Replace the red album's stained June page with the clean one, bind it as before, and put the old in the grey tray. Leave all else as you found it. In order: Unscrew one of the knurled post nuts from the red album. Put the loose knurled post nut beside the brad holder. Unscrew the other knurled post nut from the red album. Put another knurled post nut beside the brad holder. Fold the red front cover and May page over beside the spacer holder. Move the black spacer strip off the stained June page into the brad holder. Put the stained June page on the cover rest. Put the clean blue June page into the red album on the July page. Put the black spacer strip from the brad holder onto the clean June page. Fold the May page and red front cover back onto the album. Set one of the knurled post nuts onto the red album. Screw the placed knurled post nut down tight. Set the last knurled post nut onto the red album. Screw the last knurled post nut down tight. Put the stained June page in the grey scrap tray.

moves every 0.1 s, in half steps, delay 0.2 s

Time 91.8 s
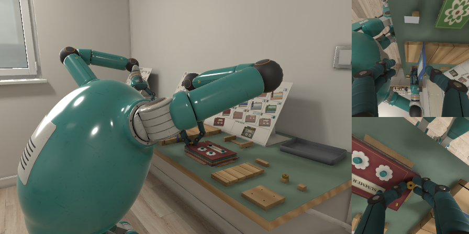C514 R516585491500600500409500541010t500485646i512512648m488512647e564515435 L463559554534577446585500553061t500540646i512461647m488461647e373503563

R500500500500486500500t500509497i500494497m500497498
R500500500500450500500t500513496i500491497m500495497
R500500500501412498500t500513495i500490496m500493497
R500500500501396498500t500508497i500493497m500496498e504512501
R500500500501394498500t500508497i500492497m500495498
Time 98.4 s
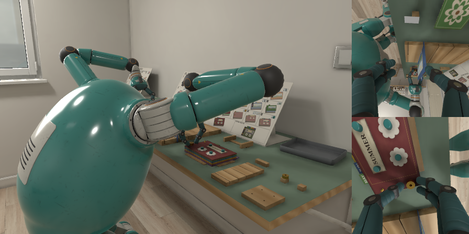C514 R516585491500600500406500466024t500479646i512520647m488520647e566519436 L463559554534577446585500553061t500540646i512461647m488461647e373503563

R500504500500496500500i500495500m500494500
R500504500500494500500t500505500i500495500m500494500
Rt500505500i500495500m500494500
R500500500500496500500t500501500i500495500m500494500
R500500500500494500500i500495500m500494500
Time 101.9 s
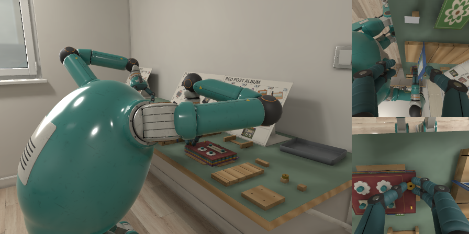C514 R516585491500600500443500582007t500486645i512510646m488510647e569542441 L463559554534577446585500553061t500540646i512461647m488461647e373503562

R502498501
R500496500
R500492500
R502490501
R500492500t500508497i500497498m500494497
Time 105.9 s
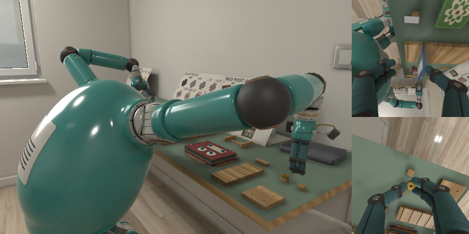C514 R588580418500600500441500419007t500486645i512510646m488510647e538521361 L463559554534577446585500553061t500540646i512461647m488461647e373503563

hold
hold
R503504500
R504510498
R508518493
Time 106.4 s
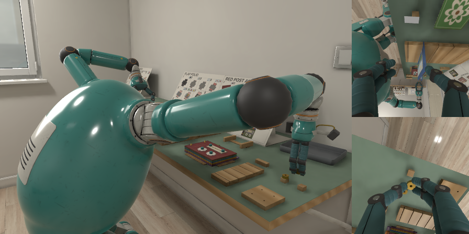C514 R588580418500600500441500419007t500486645i512511646m488511647e538521361 L463559554534577446585500553061t500540646i512461647m488461647e373503563

R512524491
R510528493
R508528496
R505524496
R501516498
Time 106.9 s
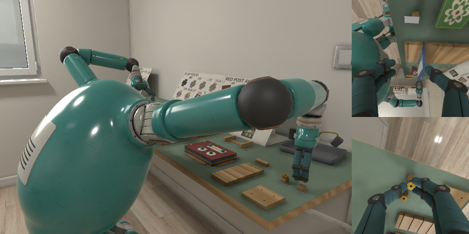C514 R590586416500600500441500419007t500486645i512511646m488511647e539522362 L463559554534577446585500553061t500540646i512461647m488461647e373503563

hold
hold
hold
Rt500503499i500498499m500496499
Rt500499500i500499500m500499500
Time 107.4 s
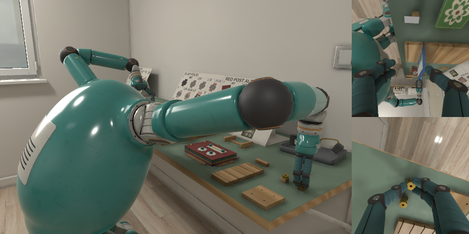C514 R590589416500600500441500419007t500486645i512511646m488511647e539522362 L463559554534577446585500553061t500540646i512461647m488461647e373503563

Rt500499500i500501500m500502500
Rt500498500i500503500m500503500
Rt500497500i500504500m500504500
Rt500492500i500509500m500510500
Rt500494499m500509499
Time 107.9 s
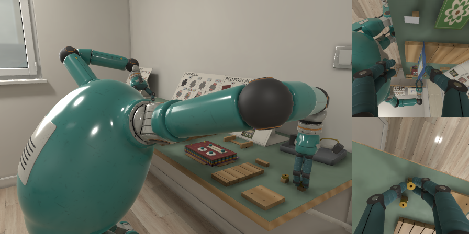C514 R590589416500600500441500419011t500484646i512512646m488513647e539522362 L463559554534577446585500553061t500540646i512461647m488461647e373503563

Rt500497500m500506500
hold
hold
Rm500500499
hold
hold
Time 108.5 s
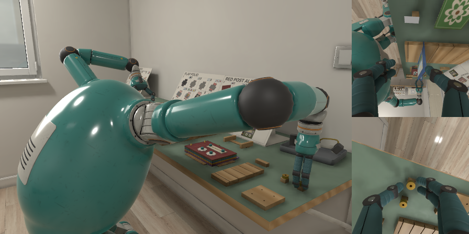C514 R590589416500600500441500419026t500477646i512521646m488522647e539522362 L463559554534577446585500553061t500540646i512461647m488461647e373503563

R500486500t500492500i500509500m500508500
R499468502t500483500i500517501m500517501
R491444508500506500500t500477500i500524501m500523501
R479432521500512500500t500474500i500526500m500526500
R451448551502514501500t500474499i500527499m500527499
R426474577502514501500t500473499i500523499m500525499
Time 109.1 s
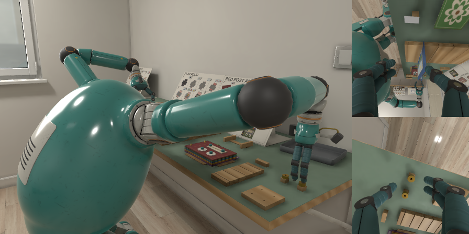C514 R589580417500600500439500421065t500458646i512540647m488540648e539521362 L463559554534577446585500553061t500540646i512461647m488461647e373503563

R415492589499514502500t500482500i500519499m500520499
R415498591499514502500i500513500
R415502591500514503500t500495500i500507500m500505500
R414502590500514503500e556514558
R414500590500514503500
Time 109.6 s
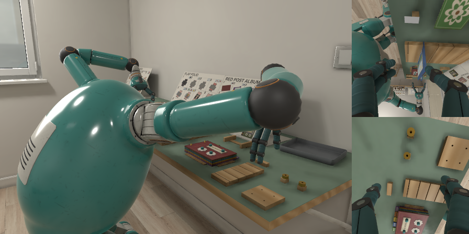C514 R569575439501600500429500430126t500428646i512573647m488573646e545523367 L463559554534577446585500553061t500540646i512461647m488461647e373503563

R414500593502514501500
R414502590500516503500
R417500590500516503500
R424504580500514503500e537500613
R436510567502514501500
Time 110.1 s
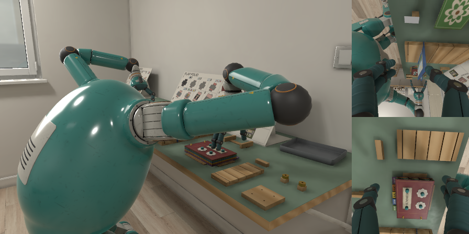C514 R546575465501600500420500440126t500425646i512574647m488573647e562527390 L463559554534577446585500553061t500540646i512461647m488461647e373503563

R461518541502510501500
R484522518502506501500
R496516505
R500508500
R500504500
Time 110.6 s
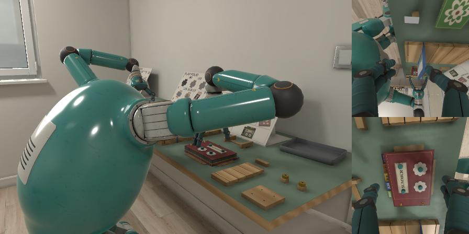C514 R535579477500600500415500448126t500425646i512574647m488573647e569529411 L463559554534577446585500553061t500540646i512461647m488461647e373503563

hold
hold
hold
R500506500
R500512500
R500522500
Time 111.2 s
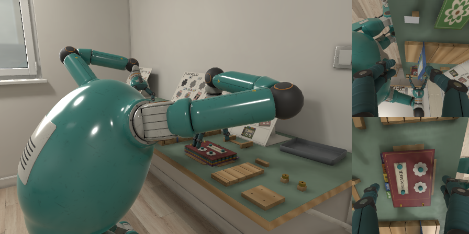C514 R534580477500600500415500448126t500425646i512574647m488573647e569529411 L463559554534577446585500553061t500540646i512461647m488461647e373503563

R500532500
R500536500
R500534500
R500526500
R500516500
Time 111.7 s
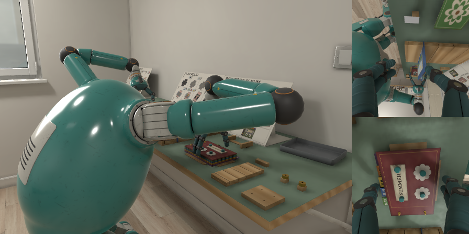C514 R534587477500600500415500448126t500425646i512574647m488573647e570533411 L463559554534577446585500553061t500540646i512461647m488461647e373503563

R500508500
Rt500501500
hold
hold
hold
Rt500506501i500495500m500495500
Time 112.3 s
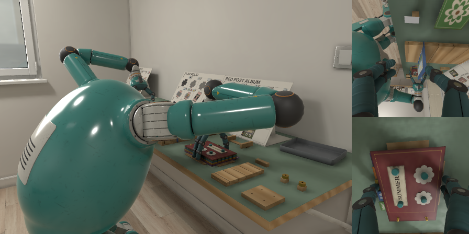C514 R534590477501600501415501448126t500424645i512574647m488573647e570535411 L463559554534577446585500553061t500540646i512461647m488461647e373503563

hold
Rt500506501i500496500m500496500
Rt500506501i500496500m500496500
Rt500506501i500496500m500496500
Rt500506501m500501500
Rt500506501i500501500
Rt500506502i500497501m500496501
Rt500517504i500487502m500485502
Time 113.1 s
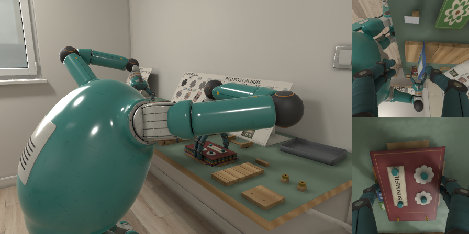C514 R534590477501600501415501448121t500430645i512567647m488568647e570535411 L463559554534577446585500553061t500540646i512461647m488461647e373503563

Rt500529505i500477503m500477503
Rt500534504i500475503m500475503
Rt500534503i500476502m500476502
Rt500532502i500477502m500477502
Rt500531503i500479502m500479502
Rt500528503i500481502m500481502
R500502500t500523503i500484502m500484502
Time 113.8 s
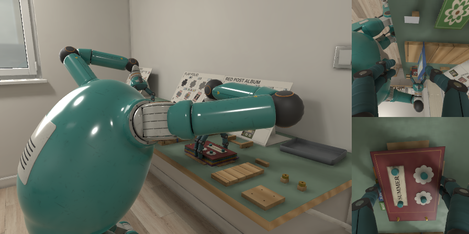C514 R534590477500600500415500448115t500431646i512564647m488564647e570535411 L463559554534577446585500553061t500540646i512461647m488461647e373503563

R501498498503500502500t500520503i500486502m500486502
R501496498505500504500t500518503i500488502m500488502
R500494500505500504500t500515503i500490502m500490502
R499492502t500514503i500491502m500491502
R501490498t500512503i500492502
R501488498t500511502i500493501m500492501
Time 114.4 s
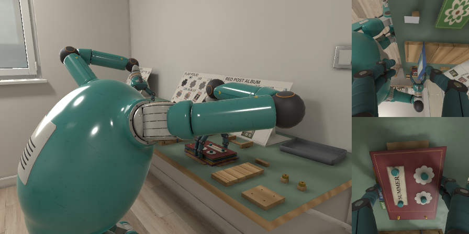C514 R534589477498600503415500448114t500432646i512563647m488564647e569535409 L463559554534577446585500553061t500540646i512461647m488461647e373503563

R499488502t500512503i500491502m500491502
R499486502t500513503i500490502m500490502
R500484500502500501500
R500484500
R500488500t500514502m500489502
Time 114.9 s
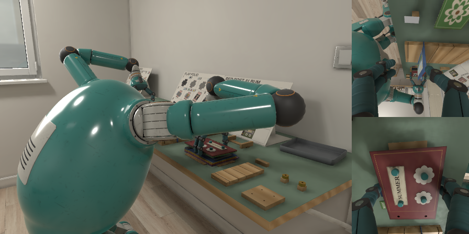C514 R534586477498600503415500448115t500432646i512564647m488564647e569533409 L463559554534577446585500553061t500540646i512461647m488461647e373503563

hold
R500498500
hold
hold
Rt500512503i500491502m500490502
R500496500
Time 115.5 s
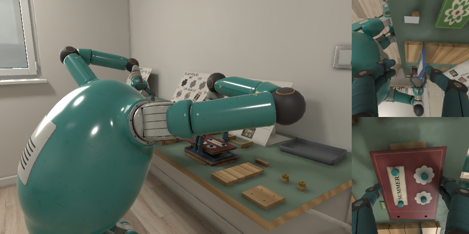C514 R534584477497600504415500448114t500432646i512564647m488564647e569532408 L463559554534577446585500553061t500540646i512461647m488461647e373503563

R500490500
R502480497501488498500
R506472489501466498500
R515472477501450498500
R527482461501444498500e484488445
R536492449501444498500t500514503i500490502m500489502
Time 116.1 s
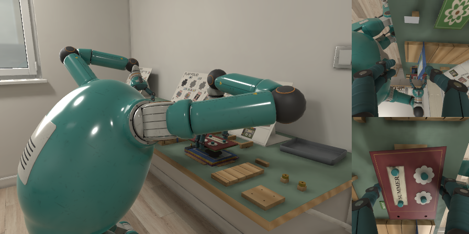C514 R535580476497600504422500438115t500432646i512564647m488564647e568531407 L463559554534577446585500553061t500540646i512461647m488461647e373503563

R540496445501444498500
R538498443500442497500
R537500445500442497500
R538500446500442500500
R540500445500442500500
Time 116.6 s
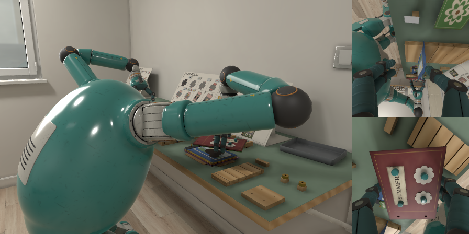C514 R544577463496600503464502407114t500432646i512564647m488564647e562529389 L463559554534577446585500553061t500540646i512461647m488461647e373503563

R540500445501442498500
R538500446501442498500
R535512451500442497500
R527532461500442497500
R519544472500452500500
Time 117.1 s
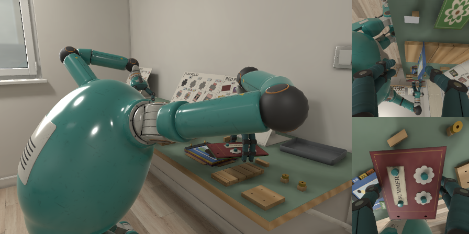C514 R554577447494600501518502402114t500432646i512564647m488564647e551526372 L463559554534577446585500553061t500540646i512461647m488461647e373503563

R510546487500470500500
R502540497500486500500
R499530502
R499520502
R500512500
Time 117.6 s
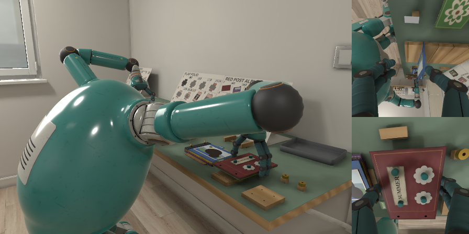C514 R559588441494600500552503415114t500432646i512564647m488564647e547525368 L463559554534577446585500553061t500540646i512461647m488461647e373503563

R500506500
R500504500501500498500
hold
Rt500513502
hold
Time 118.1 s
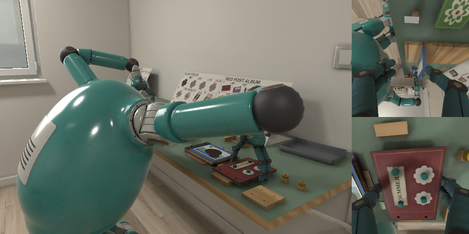C514 R558591441494600500552503415114t500432646i512564647m488564647e547526368 L463559554534577446585500553061t500540646i512461647m488461647e373503563

hold
Rt500506501i500495501m500495501
Rt500500501i500500501m500500501
Rt500499500i500502500m500502500
Rt500498500i500503500m500503500
Rt500497500i500503500m500503500
Rt500494500i500507500m500506500
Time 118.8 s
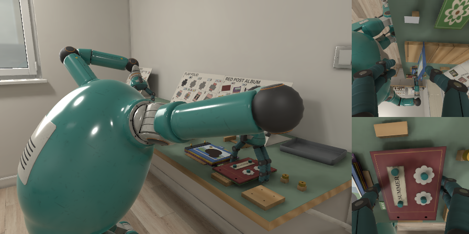C514 R558591441495600500552503415120t500429645i512567647m488567647e547525368 L463559554534577446585500553061t500540646i512461647m488461647e373503563

Rt500496500m500505500
Rt500499500
Ri500501500m500501500
Rm500501500
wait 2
R500492500
R500480500498500499500
R498458503500514497500
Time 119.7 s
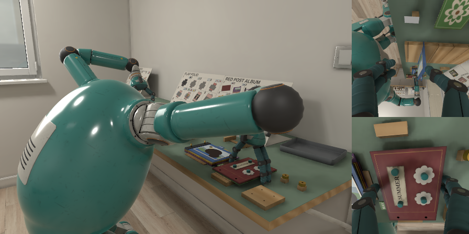C514 R558591441494600500552503415126t500425645i512573647m488574647e547525368 L463559554534577446585500553061t500540646i512461647m488461647e373503563

R494432508500538497500
R479430531498556499500
R456452564497564500500e557518561
R439476590499566502500
R434490600497568500500
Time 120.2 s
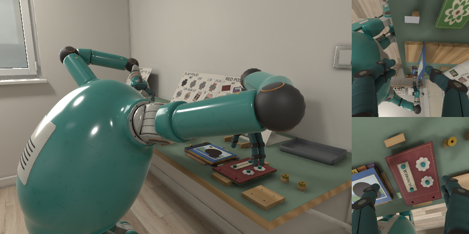C514 R555577446497600500523501403126t500425645i512573647m488574647e549525370 L463559554534577446585500553061t500540646i512461647m488461647e373503563

R432498602497568500500
R432500602497568500500e551508642
R434500600499568502500e530494639
R434500600499568502500
R436504594499568502500
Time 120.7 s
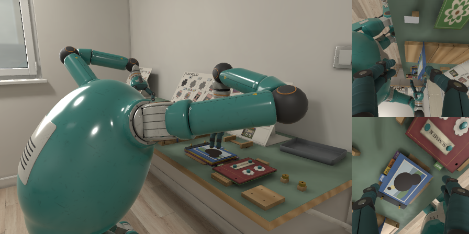C514 R538575474499600499461499408126t500425645i512573647m488574647e568530403 L463559554534577446585500553061t500540646i512461647m488461647e373503563

R443508585499568502500
R460514560499556502500
R480520530499536502500
R494520511502518501500
R499512502
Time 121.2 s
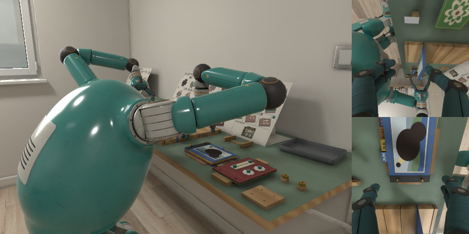C514 R524577495498600498417497444126t500425645i512573647m488574647e568528435 L463559554534577446585500553061t500540646i512461647m488461647e373503563

hold
R500500500500500500500
hold
hold
R500506500500498500500
R500512500
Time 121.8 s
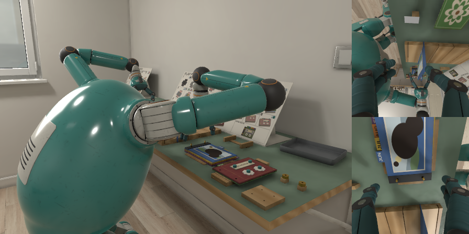C514 R523580496498600499415498448126t500425645i512573647m488574647e568529436 L463559554534577446585500553061t500540646i512461647m488461647e373503563

R500524500500498500500
R500532500500496500500
R500534500
R502532501
R502526501
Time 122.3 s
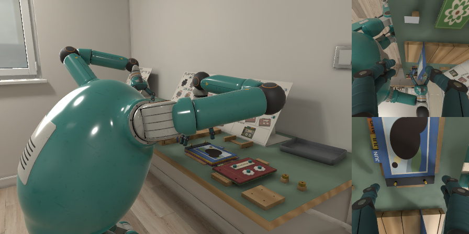C514 R523585496498600499416497446126t500425645i512573647m488574647e569532437 L463559554534577446585500553061t500540646i512461647m488461647e373503563

R500518500
hold
hold
hold
Rt500506500i500495500m500495500
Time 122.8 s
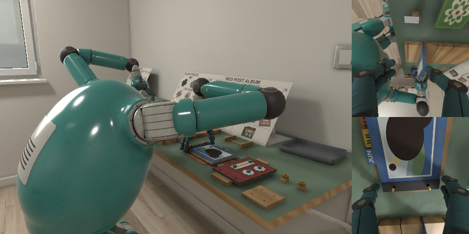C514 R523590496498600499416497446126t500427646i512572647m488572647e569536437 L463559554534577446585500553061t500540646i512461647m488461647e373503563

R500500500
Rt500505500
Rt500500501i500501500m500501500
Rt500507502i500495501m500495501
Rt500501500i500498500m500497500
Rt500508502i500493502m500493502
Rt500519503i500486503m500486503
Ri500486503
